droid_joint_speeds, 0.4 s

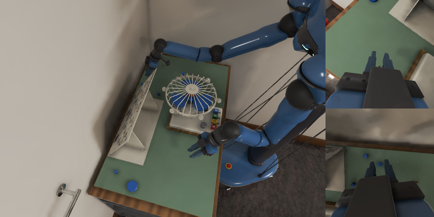R joints -10 52 51 2 -81 -5, 777 -89 888, 36 9 -93, 26 -97 0, 28. L joints 27 -11 144 0 -93 0, 410 385 910, 57 29 -76, 45 -89 0, 23. Torso joints 592. Base. Camera 453 770 1806, 14 -55 -82, -97 -26 0

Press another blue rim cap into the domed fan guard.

[0.00, 0.00, -0.04, 0.00, 0.04, 0.00, 0.71, 0.00, -0.02, -0.02, 0.00, 0.05, 0.00, 0.76, 0.005, 0.000, 0.000, 0.000]
